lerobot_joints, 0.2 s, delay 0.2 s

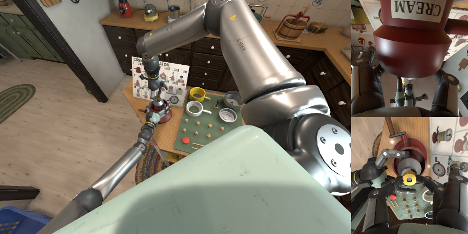R joints 108 20 -131 82 -58 22 -157, 608 -176 194, -1 0 -100, 62 -78 0, 24, tips 0 -22 144, 23 89 140, 0 20 146, -23 86 141. L joints 25 9 -70 72 22 6 -59, 602 -171 125, 73 -68 0, 68 73 -1, 62, tips 0 42 145, 23 -77 145, 0 -37 146, -23 -77 145. Torso joints 828. Base. Head -29 57. Camera 116 -34 740, 47 -26 -84, -48 -88 0
{"right_j1.pos": 108.3, "right_j2.pos": 19.8, "right_j3.pos": -131.0, "right_j4.pos": 81.9, "right_j5.pos": -57.9, "right_j6.pos": 21.8, "right_j7.pos": -156.5, "right_grip.pos": 19, "right_thumb_x.pos": 0.0, "right_thumb_y.pos": -21.8, "right_thumb_z.pos": 144.4, "right_index_x.pos": 23.0, "right_index_y.pos": 88.7, "right_index_z.pos": 140.1, "right_middle_x.pos": 0.0, "right_middle_y.pos": 19.8, "right_middle_z.pos": 146.0, "right_ring_x.pos": -23.0, "right_ring_y.pos": 86.2, "right_ring_z.pos": 141.0, "left_j1.pos": 24.8, "left_j2.pos": 8.9, "left_j3.pos": -70.0, "left_j4.pos": 72.2, "left_j5.pos": 22.2, "left_j6.pos": 5.5, "left_j7.pos": -58.9, "left_grip.pos": 49, "left_thumb_x.pos": 0.0, "left_thumb_y.pos": 42.4, "left_thumb_z.pos": 144.9, "left_index_x.pos": 23.0, "left_index_y.pos": -77.5, "left_index_z.pos": 145.0, "left_middle_x.pos": 0.0, "left_middle_y.pos": -37.2, "left_middle_z.pos": 146.2, "left_ring_x.pos": -23.0, "left_ring_y.pos": -77.5, "left_ring_z.pos": 145.0, "t1.pos": 827.7, "forward.pos": 0.0, "left.pos": 0.0, "turn_left.pos": 0.0, "pan.pos": -28.6, "tilt.pos": 57.3}

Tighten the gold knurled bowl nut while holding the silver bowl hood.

{"right_j1.pos": 104.7, "right_j2.pos": 22.1, "right_j3.pos": -124.1, "right_j4.pos": 80.4, "right_j5.pos": -63.9, "right_j6.pos": 18.3, "right_j7.pos": -125.9, "right_grip.pos": 7, "right_thumb_x.pos": 0.0, "right_thumb_y.pos": 0.7, "right_thumb_z.pos": 134.6, "right_index_x.pos": 23.0, "right_index_y.pos": 86.9, "right_index_z.pos": 141.3, "right_middle_x.pos": 0.0, "right_middle_y.pos": -13.5, "right_middle_z.pos": 129.3, "right_ring_x.pos": -23.0, "right_ring_y.pos": 77.9, "right_ring_z.pos": 145.1, "left_j1.pos": 24.8, "left_j2.pos": 8.9, "left_j3.pos": -70.0, "left_j4.pos": 71.9, "left_j5.pos": 22.2, "left_j6.pos": 5.5, "left_j7.pos": -58.9, "left_grip.pos": 38, "left_thumb_x.pos": 0.0, "left_thumb_y.pos": 16.2, "left_thumb_z.pos": 138.9, "left_index_x.pos": 23.0, "left_index_y.pos": -78.4, "left_index_z.pos": 144.8, "left_middle_x.pos": 0.0, "left_middle_y.pos": 2.0, "left_middle_z.pos": 133.3, "left_ring_x.pos": -23.0, "left_ring_y.pos": -78.4, "left_ring_z.pos": 144.8, "t1.pos": 827.6, "forward.pos": 0.0, "left.pos": 0.0, "turn_left.pos": 0.0, "pan.pos": -28.6, "tilt.pos": 57.3}
